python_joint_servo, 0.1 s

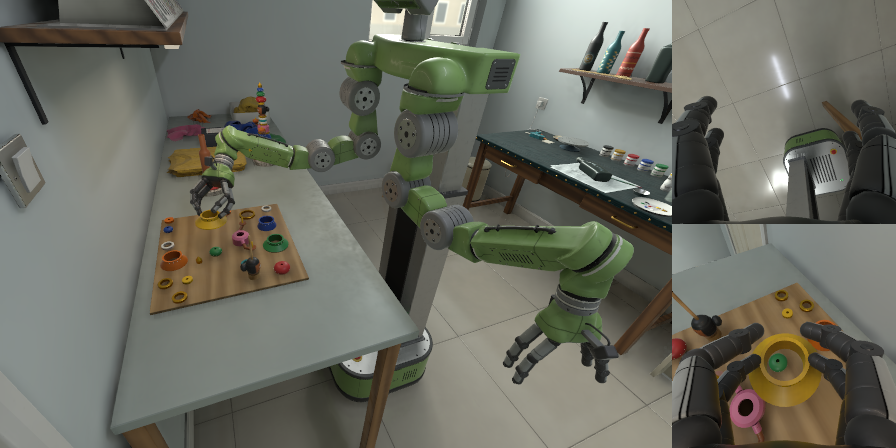R joints 5 -11 75 46 80 -100 61, 612 -52 153, 40 72 -57, 87 -48 0, 34, tips 18 -27 145, 18 24 145, -18 33 146, -18 -33 146. L joints 96 -11 80 52 57 -144 119, 29 660 123, -2 19 -98, 93 -36 -9, 126, tips 18 74 147, 18 -74 147, -18 -74 147, -18 74 147. Torso joints 646. Base. Camera 556 833 664, -31 -77 -56, -94 35 4
right.servo_j([0.082, -0.200, 1.317, 0.804, 1.388, -1.743, 1.065])
right.gripper.move(0.034)
right.move_thumb(0.018, -0.027, 0.145)
right.move_index(0.018, 0.024, 0.145)
right.move_middle(-0.018, 0.033, 0.146)
right.move_ring(-0.018, -0.033, 0.146)
left.servo_j([1.682, -0.188, 1.397, 0.915, 0.992, -2.513, 2.081])
left.gripper.move(0.126)
left.move_thumb(0.018, 0.074, 0.147)
left.move_index(0.018, -0.074, 0.147)
left.move_middle(-0.018, -0.074, 0.147)
left.move_ring(-0.018, 0.074, 0.147)
torso.move(0.646)
base.move(0.000, 0.000, 0.000)

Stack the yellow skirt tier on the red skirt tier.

right.servo_j([0.187, -0.206, 1.388, 0.792, 1.452, -1.849, 1.128])
right.move_thumb(0.018, -0.027, 0.146)
right.move_index(0.018, 0.023, 0.145)
right.move_middle(-0.018, 0.023, 0.145)
right.move_ring(-0.018, -0.023, 0.145)
left.servo_j([1.681, -0.189, 1.397, 0.916, 0.992, -2.512, 2.081])
